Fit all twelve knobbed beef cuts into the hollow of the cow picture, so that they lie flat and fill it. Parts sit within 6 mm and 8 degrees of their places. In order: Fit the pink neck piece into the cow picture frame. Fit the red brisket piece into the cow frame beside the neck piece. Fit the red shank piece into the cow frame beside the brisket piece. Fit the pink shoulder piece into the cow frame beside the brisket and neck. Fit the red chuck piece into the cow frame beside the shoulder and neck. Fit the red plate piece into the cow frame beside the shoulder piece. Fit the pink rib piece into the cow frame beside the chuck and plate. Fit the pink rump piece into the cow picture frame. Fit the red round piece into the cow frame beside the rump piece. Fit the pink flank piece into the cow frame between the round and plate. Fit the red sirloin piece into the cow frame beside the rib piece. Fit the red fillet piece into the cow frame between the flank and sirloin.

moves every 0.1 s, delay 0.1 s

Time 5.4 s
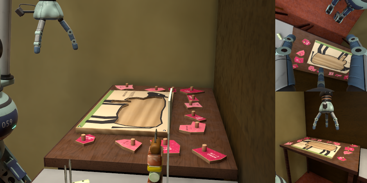C514 R429533535500600500526500597142t500418647i571541647m429541647e358445580

hold
B503501501
B512505504
B524511507
B535516511
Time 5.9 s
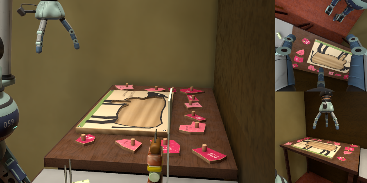C514 R432533535501600500525500597142t500418647i571541647m429541647e360445580

B544520514
B551523516
B555525518
B557525518
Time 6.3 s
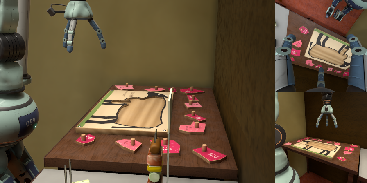C514 R457533543500600500521500598142t500418647i571541647m429541647e380445584

B557525518
B554524517
B548522516
B540518513
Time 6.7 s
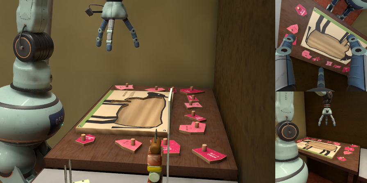C514 R486533552500600500516500599142t500418647i571541647m429541647e407445589

B531514510
B520509506
hold
hold
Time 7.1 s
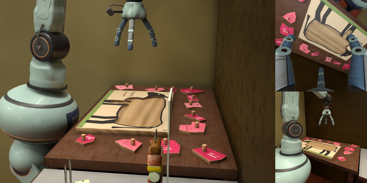C514 R500533558500600500513500599142t500418647i571541647m429541647e422445593

hold
hold
hold
hold
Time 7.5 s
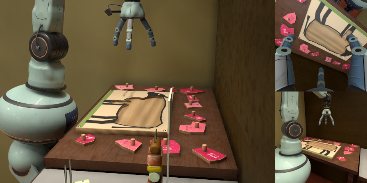C514 R498533558500600500513500599142t500418647i571541647m429541647e422445593

hold
hold
hold
hold
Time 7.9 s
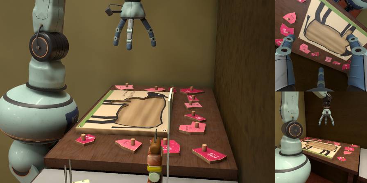C514 R498533558500600500513500599142t500418647i571541647m429541647e422445593

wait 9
R500501499t500511500i491495500m509495500
R500503497500501500500t500512500i490494500m510494500
R500507493500504500500t500511500i491495500m509495500
R500512489500506500500t500507499i491495499m509495499
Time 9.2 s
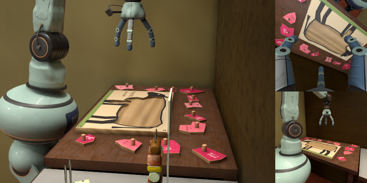C514 R498534557500600500514500599130t500427647i563537647m437537647e422445593

R500516485500507500500t500506500i491495500m509495500
R500518482500508500500t500505500i491495500m509495500
R499519481500509500500t500506500i490494500m510494500
R500520481500509500500t500507500i490494500m510494500
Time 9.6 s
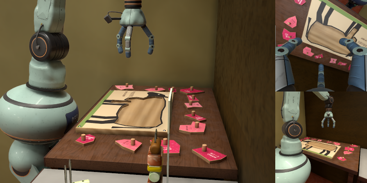C514 R498540551500600501524499597109t500435647i553531647m447531647e427446591

R500519482499509500500t500508500i490494500m510494500
R500519481499509500500t500508500i490494499m510494499
R500519481500509500500t500508500i490494495m510494495
R500519481500509500500t500508500i490494491m510494491
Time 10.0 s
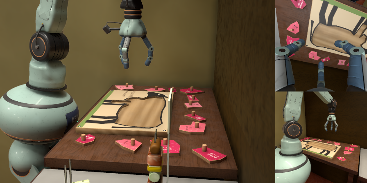C514 R498549543500600500537500593085t500444647i541524647m459524647e433447587

R500519481499510500500t500508500i489494487m511494487
R500519481499510500500t500511494i490495490m510495490
R500519482500509500500t500512491i491495494m509495494
R499519481500509500500t500512488i491495498m509495498
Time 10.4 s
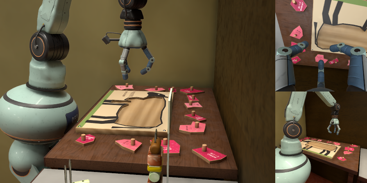C514 R498557534500600500550500586056t500455646i528516634m472516634e439450581

R500519481499509500500t500512491i495497500m505497500
R500519482499509500500t500509494i496497500m504497500
R500519482500509500500t500507498
R500520481500509499500t500505499
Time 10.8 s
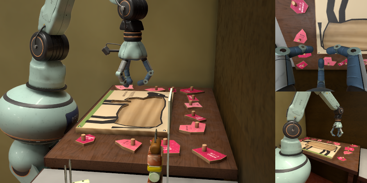C514 R498566526500600500562500579035t500471633i520512633m480512633e445453575

R500519481499509499500t500505500
R499519481499509500500t500505500
R499519482500509500500t500503499i498499499m502499499
R500519481500509500500t500504498i495498497m505498497
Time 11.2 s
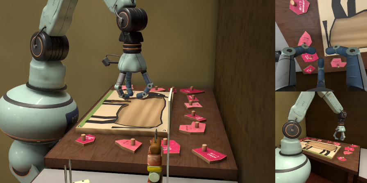C514 R498574518500600500572500569028t500477633i519511632m481511632e450457567

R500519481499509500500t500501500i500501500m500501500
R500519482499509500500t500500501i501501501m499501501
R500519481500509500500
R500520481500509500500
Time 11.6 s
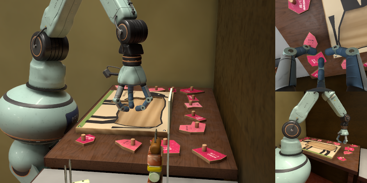C514 R498583509500600500581500559024t500479632i517510632m483510632e455462560

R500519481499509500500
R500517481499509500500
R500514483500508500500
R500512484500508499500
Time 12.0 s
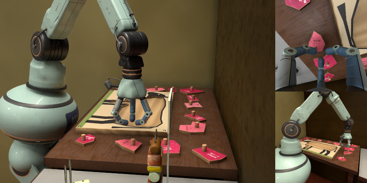C514 R498591501500600500588500547026t500479633i518511632m482511632e459469552

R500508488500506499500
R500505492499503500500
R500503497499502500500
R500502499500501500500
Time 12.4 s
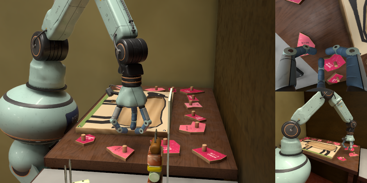C514 R498595496500600500592500539026t500479633i518511632m482511632e460472547

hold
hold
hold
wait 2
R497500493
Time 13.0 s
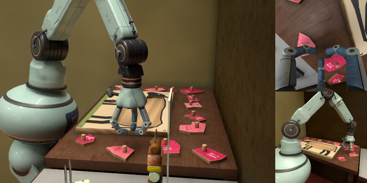C514 R498596495500600500592500538026t500479633i518511632m482511632e460473547

R493500484
R488501473
R485500466
R489500476
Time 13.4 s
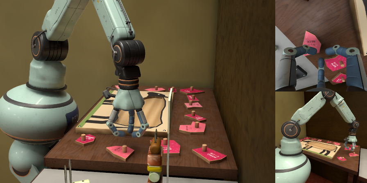C514 R495596489500600500592500538026t500479633i518511632m482511632e459475543

R495500490
hold
hold
hold
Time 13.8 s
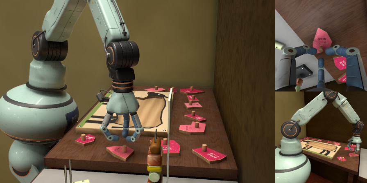C514 R492596482500600500592500538026t500479633i518511632m482511632e458477540

hold
hold
R502505499
R503510498
R503514498
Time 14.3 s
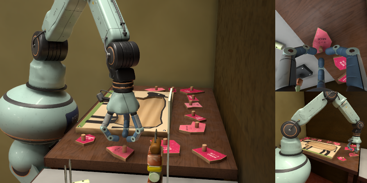C514 R492597482500600500592500538026t500479633i518511632m482511632e458477540

R502516499
R501514500
R500509500
hold
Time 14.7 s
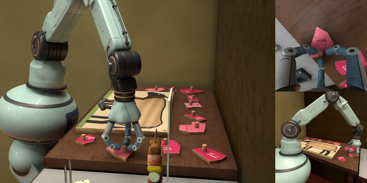C514 R493603481500600500592500538026t500479633i518511632m482511632e460481537

hold
hold
Rt500505500i496497500m504497500
hold
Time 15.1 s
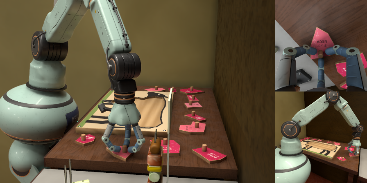C514 R493604482500600500592500538026t500479633i518511632m482511632e460481537

Rt500505500i496497500m504497500
Rt500504500i496498500m504498500
Rt500504500i496498500m504498500
Rt500504500i496498500m504498500
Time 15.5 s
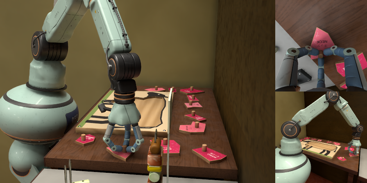C514 R493604481500600500592500538014t500485633i513507633m487507633e460481537

Rt500499500i496498500m501500500
Rt500502498i496498497m504497497
Rt500508494i489494491m511493491
Rt500511492i487492488m515492488
R500498500i488493490m514493490
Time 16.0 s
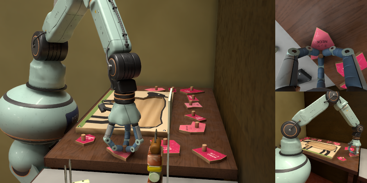C514 R493604482500600500592500538009t500487632i510506632m489506632e460481537

R500495500t500509494m513493490
R501491502
R501486505
R503483515500498500500
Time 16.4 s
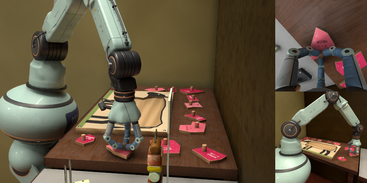C514 R493602482500600500592500538009t500488632i510506632m489506632e460480538

R506482528500497500500
R510484541500496501500t500510493i486492488m515491488
R512488551500495501500t500512492i484491486m516490486
R513494556500495500500t500513490i482490484m518489484
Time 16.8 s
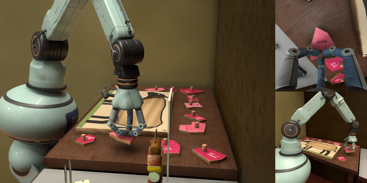C514 R496595493500600500591500542009t500488632i510506632m489506632e459472547

R513498557501495500500
R513500558501494500500t500513491
R514500559501494500500
R514500558501495500500
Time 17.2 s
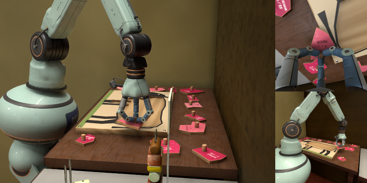C514 R502593518500600499587501549008t500488632i510506632m489506632e460465560

R513500558501495500500
R513500558501494500500
R514500559501494500500
R514500558501495500500
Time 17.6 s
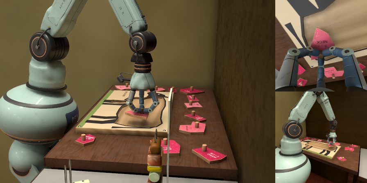C514 R507593544500600499583501556008t500488632i510506632m489506632e461461572

R514500557501495500500
R514500557501494500500
R514500558501494499500
R514500559500495499500
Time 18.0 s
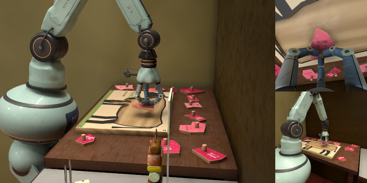C514 R513593570499600499578501563008t500488632i510506632m489506632e462460583

R514499559500495500500
R514500558501494500500
R515501557501494500500
R514503556501495500500
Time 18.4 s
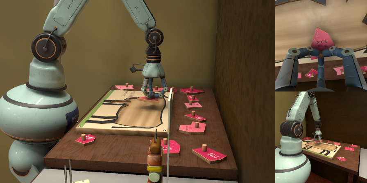C514 R519593595500600499572501569008t500488632i510506632m489506632e465461593

R513504554501495500500
R511505543501496500500
R508505530501497500500
R505504517
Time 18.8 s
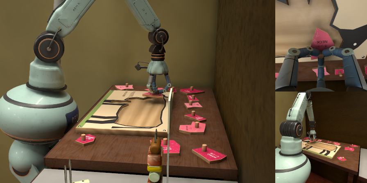C514 R524595618500600499567501574008t500488632i510506632m489506632e470465603

R502503507
hold
R500501500
hold
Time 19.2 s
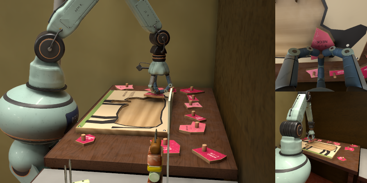C514 R525596623500600499566501575008t500488632i510506632m489506632e471467605

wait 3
R500501501
R499504501
R499507501
R500509501
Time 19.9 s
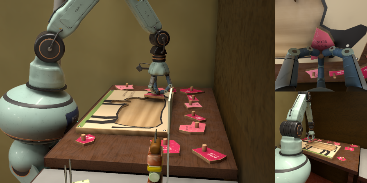C514 R525597623500600500566500575008t500488632i510506632m489506632e472467605

R500509501
R500507502
R501504503
R501502503
